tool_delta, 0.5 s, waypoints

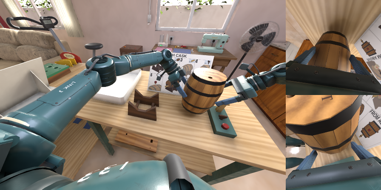R 373 316 361, -62 74 27, 40 0 92, 110. L 233 317 421, 62 74 -27, 39 0 92, 110. Base. Camera 484, 0 65 76, 100 0 0

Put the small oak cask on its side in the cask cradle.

R517496506498503498500 L490496499497497501500 B500500500
